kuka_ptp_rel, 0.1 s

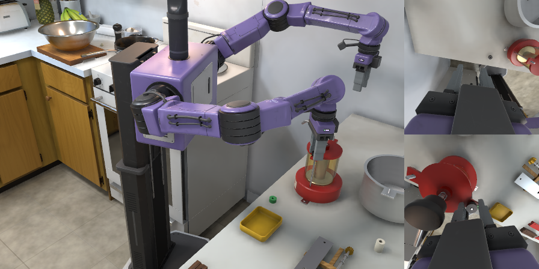R joints 104 22 80 88 70 105 -170, 516 -41 1003, 0 0 -100, 36 -93 0, 32. L joints 127 30 46 60 -17 -107 31, 618 299 1102, 0 0 -100, -34 -94 0, 40. Torso joints 744. Base. Camera 528 -1101 1662, -29 81 -51, 94 34 0

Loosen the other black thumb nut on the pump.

R: PTP_REL {A1 -0.41, A2 -0.01, A3 0.55, A4 -0.10, A5 -0.72, A6 0.56, A7 9.35}
R: GRIP(32.1)
